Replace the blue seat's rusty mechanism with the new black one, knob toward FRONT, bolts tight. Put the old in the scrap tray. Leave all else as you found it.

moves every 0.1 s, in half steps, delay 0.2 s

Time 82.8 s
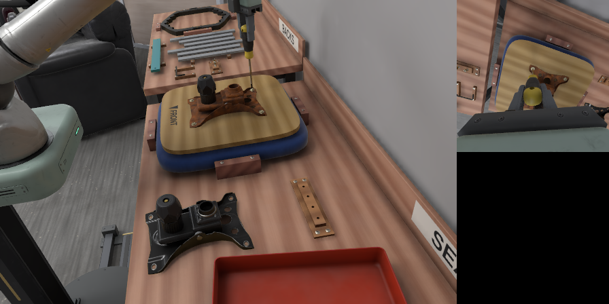C536 R504593521500600500535500406031e443526455

R500500502500618500500
R500500502500618500500
R502498500500618498500
R500498500500616500500
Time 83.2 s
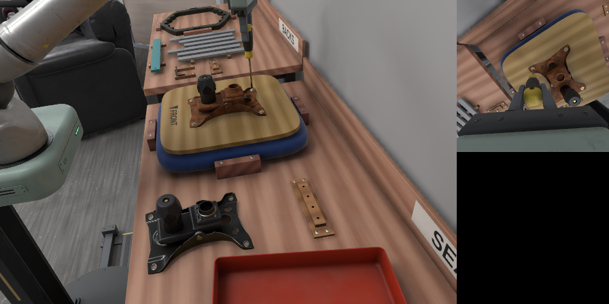C536 R504594521500600500439500421031e440524458

R500500500500616500500
R502500502500618500500
R502500500500618500500
R502500500500618500500
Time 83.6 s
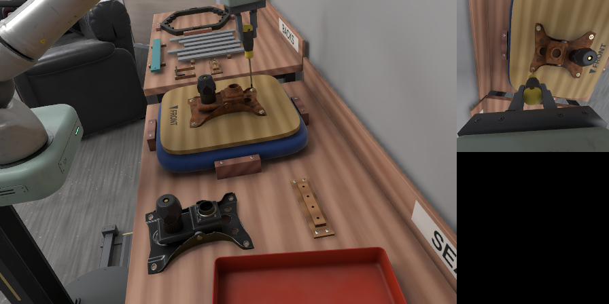C536 R504593521500600500401500487031e437522462

R502498500500618500500
R500498500500618500500
R500500498500618500500
R502500498500616500500
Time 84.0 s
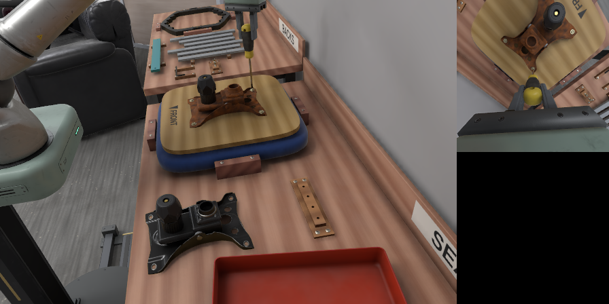C536 R505593522500600500436500577031e435522465

R500500498500616500500
R500500498500618500500
R500498498500618500500
R500498498500618500500
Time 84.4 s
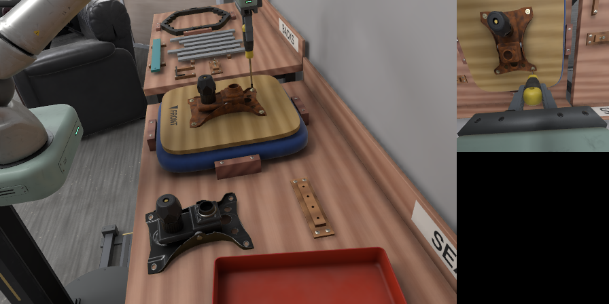C536 R505594521500600500520500598031e432521469

R498500498500618498500
R498500500500616498500
R498500500500616500500e493500509
R498500500500618500500
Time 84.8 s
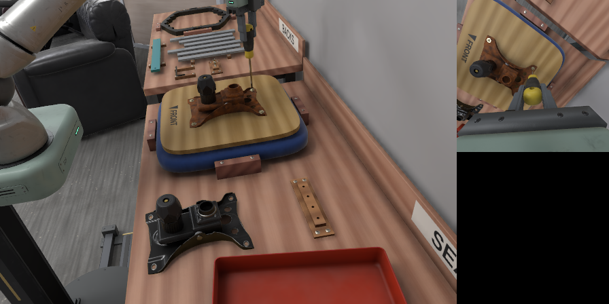C536 R504593521500600500584500555031e429520472

R500500498500618500500
R498500500500618500500
R500500500500618500500
R498502500500608498500
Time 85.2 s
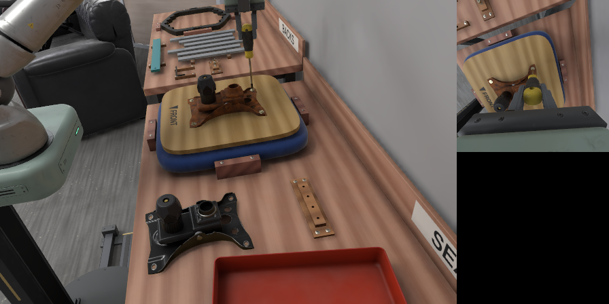C536 R504593521500600500595500469031e428520475

R498508500500566498500
R500512502500516500500
R502510500500454500500
R502504498500406500500
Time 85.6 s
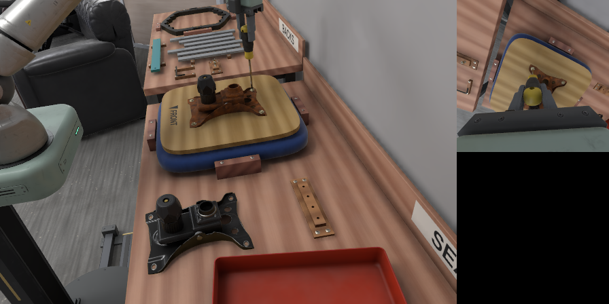C536 R504595521500600500559500419031e426521478

R502504498500386500500
R502504500500382500500
R502504500500380500500
R502504500500380500500
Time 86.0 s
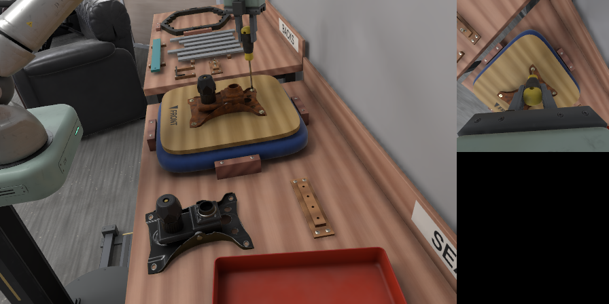C536 R504595521500600500597500474031e428520474

R502504500500380500500
R502504502500380500500
R502504502500380500500
R502504502500380500500
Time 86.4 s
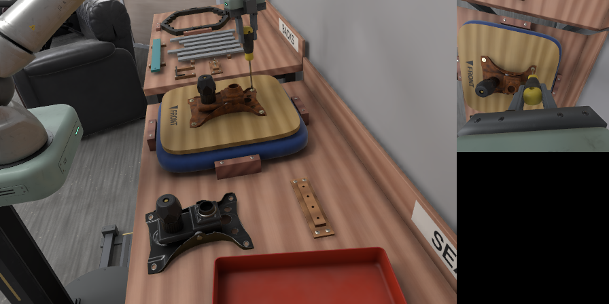C536 R504595521500600500580500560031e431520471

R502504502500380500500
R502504502500380500500
R500504502500380500500
R500504502500380500500
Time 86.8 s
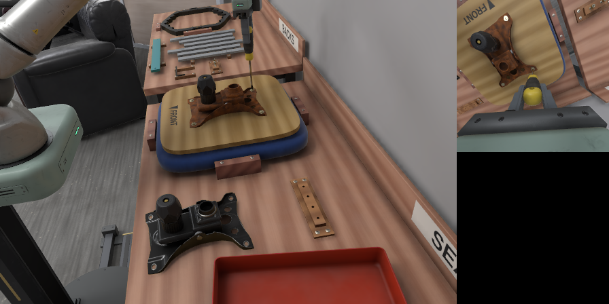C536 R505595521500600500503500600031e434521467

R500504500500380500500
R498504500500380500500
R498504500500380500500
R500504502498380500500
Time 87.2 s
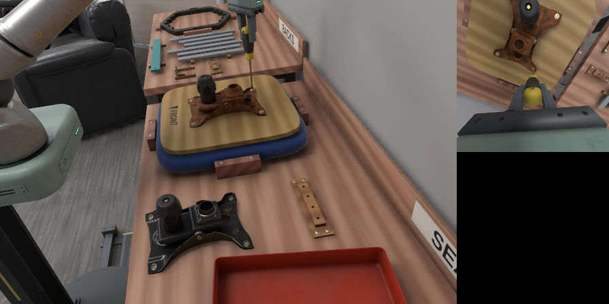C536 R504595521500600500417500556031e436522464

R500504500498380500500
R498502500500380500500
R498502498500380500500
R500502498500380500500
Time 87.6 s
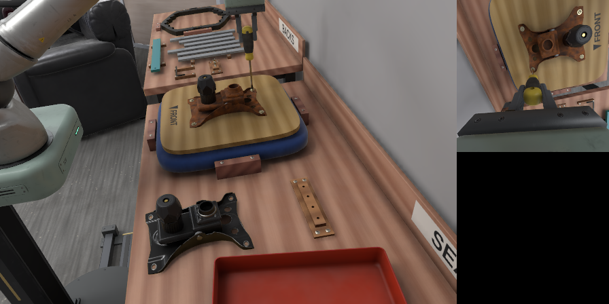C536 R504595522500600500402500481031e438523461

R500502498500382500500e519512481
R500502500500382500500
R500502498500382500500
R500502498500382500500
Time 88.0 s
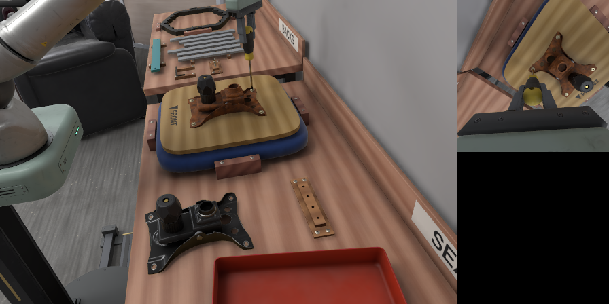C536 R504595521500600500454500411031e441525457

R500502498500382500500
R502502500498390500500
R500502500500432500500
R500502500500476500500
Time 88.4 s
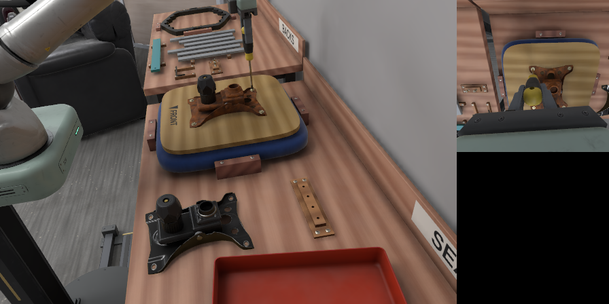C536 R504595521500600500541500409031e444527454

hold
hold
R500498500
R500494500
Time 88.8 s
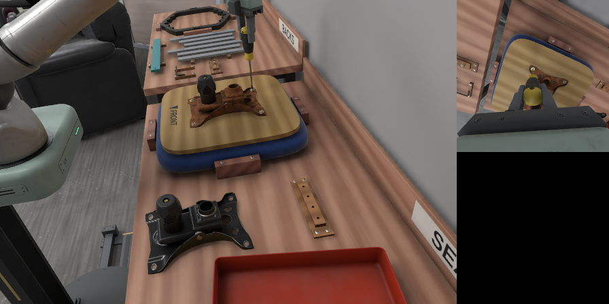C536 R504595521500600500558500419031e444527454

R500486500
R500478500500508500500
R496466499500538500500
R488456498500572500500
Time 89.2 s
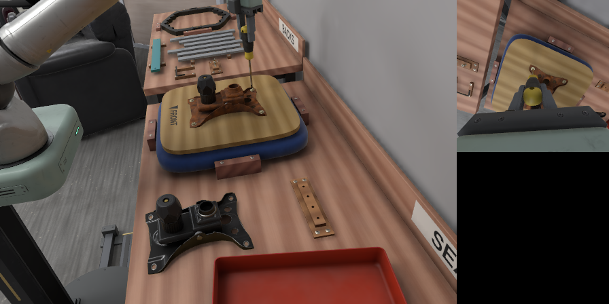C536 R504592521500600500556500417031e443526454

R469458496500592500500
R453468495500600500500
R442480492500604500500
R440490491500604500500e461442481
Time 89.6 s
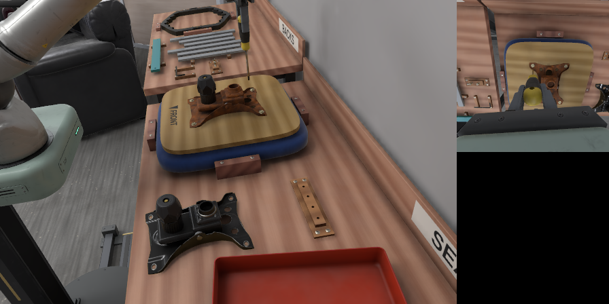C536 R498584520500600500495500400031e438517453

R440494491500604500500
R440492491500604502500
R438492493500604502500
R440492493500604500500
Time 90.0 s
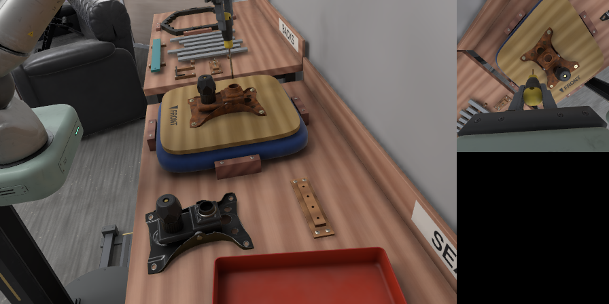C536 R484582518500600500425500433031e428504450

R440492493500602500500
R438492491500604500500
R440496491500604500500
R440500493500604502500
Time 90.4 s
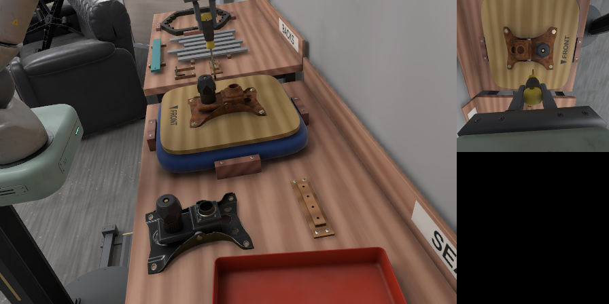C536 R471581517501600500400501506031e415494450

R442510492500602502500
R448522493500602500500
R461538496500602500500
R477548497500596502500
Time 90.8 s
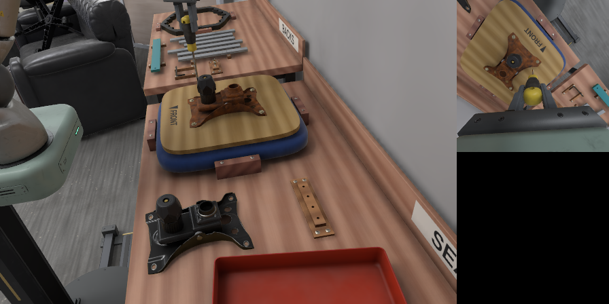C536 R460582515500600500427500568031e405488452

R492546499500564502500
R498538498500532500500
R498522498
R500506500
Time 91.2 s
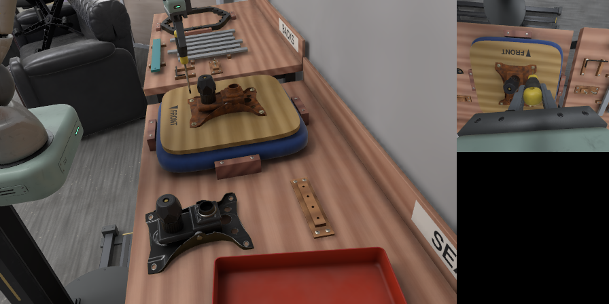C536 R455593514500600500479500598031e404489455

R500498500500500500500
hold
hold
R502504502
R502510502
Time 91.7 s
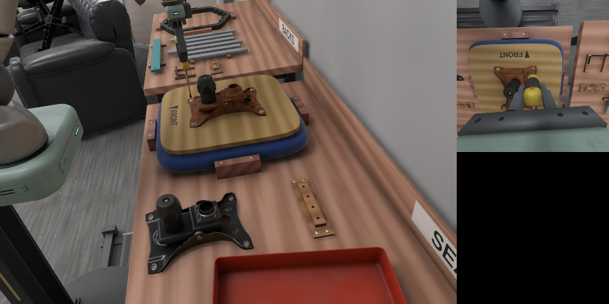C536 R455594514500600500480500598031e404489456

R500512500
R500510500500492500500
R500506500500454500500
R500504502500414500500
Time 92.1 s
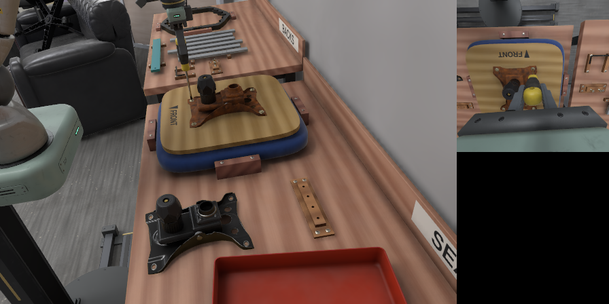C536 R455596515500600500473500596031e405490456

R500504502500394500500
R500502502500390500500
R500502500502390500500
R498502500502390500500
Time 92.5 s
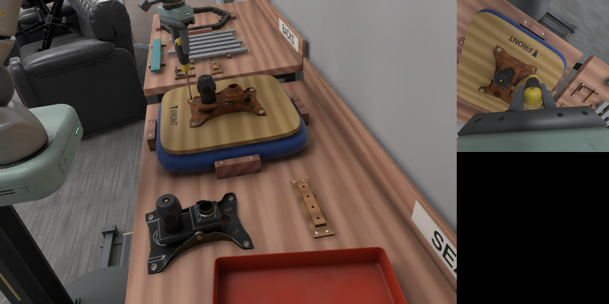C536 R455596515500600499413500549031e409491453

R498502500500390500500
R498502500500390500500
R500502500500392500500e528510474
R500502500500390500500
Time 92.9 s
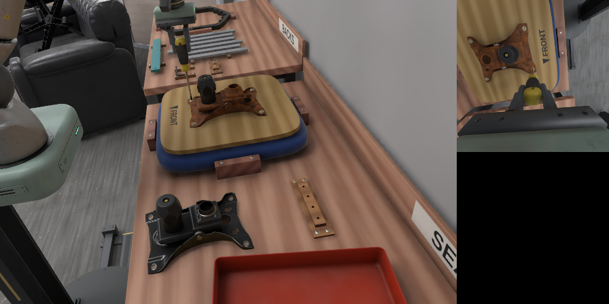C536 R455596515500600500402500478031e413492449

R500502498500390500500
R500502498502390500500
R500502498502390500500
R500504498500392500500
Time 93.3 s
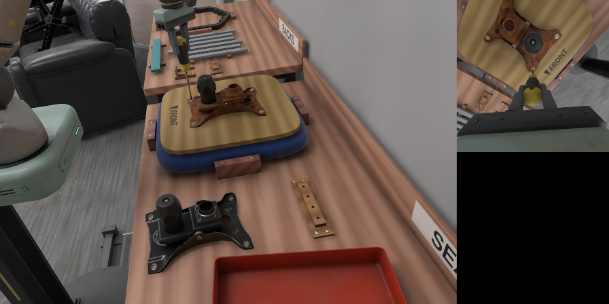C536 R454596515500600500460500408031e419495443

R500504500500390500500
R500504498500390500500
R502504498500390500500
R502502498502398500500
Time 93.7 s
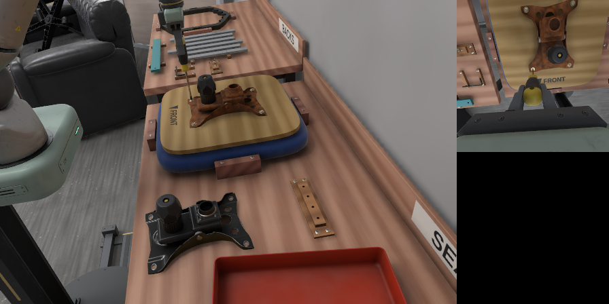C536 R454596515500600500531500405031e426498438

R502502498500438500500
R500502500500478500500
hold
hold
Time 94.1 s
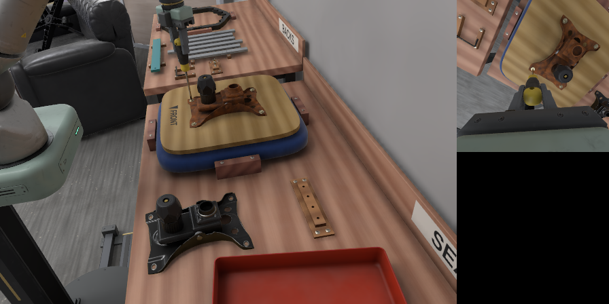C536 R454596514500600500573500431031e430502435

R500494500
R500488500500510500500
R500490500500552500500
R498496500500594500500
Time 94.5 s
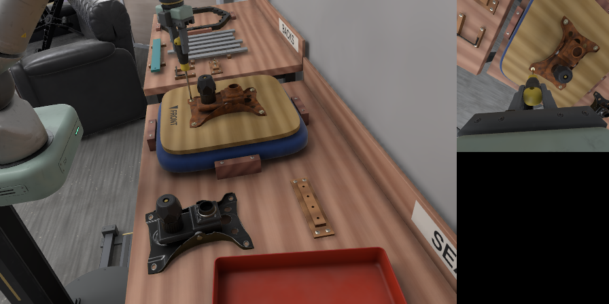C536 R454595514500600500571500429031e429501435

R500498502500612500500
R500498502500616500500
R500500502500618498500
R500500502500618498500
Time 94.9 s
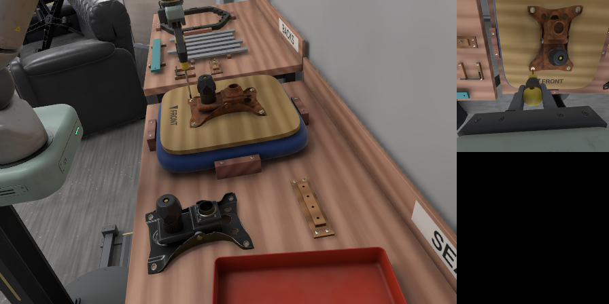C536 R454594515500600500488500401031e422496440

R500500502500616500500
R502498500500618500500
R502498502500618500500
R502500500500616500500
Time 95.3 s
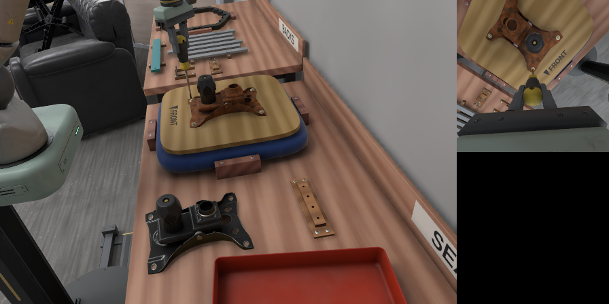C536 R455594515500600500421500438031e415492446

R502500500500616500500
R500498500500618500500
R502500500500618500500
R502500500500618500500
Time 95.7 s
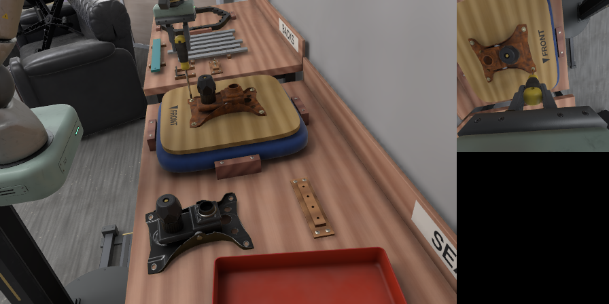C536 R455594515500600500406500534031e410491450

R502498498500618500500
R500498498500616500500
R500500498500616500500e486498512
R500500498500618500500
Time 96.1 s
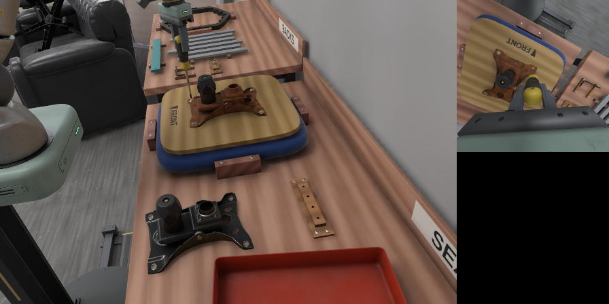C536 R455594515500600500457500590031e405489455

R500500498500618500500
R500500498500616500500
R500500498500618500500
R498498498500618498500
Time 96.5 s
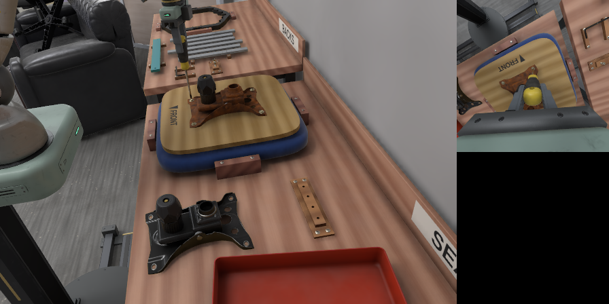C536 R455594514500600500544500590031e402489458

R498498500500618498500
R498500500500616500500
R498502500500616500500
R498500500500618500500
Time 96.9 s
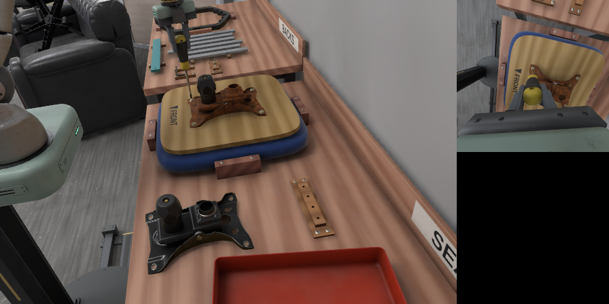C536 R455594514500600500598500522031e397489462

R498500500500618500500
R500502500500610500500
R498508500500568500500e483506523
R500512500500514500500e490506518
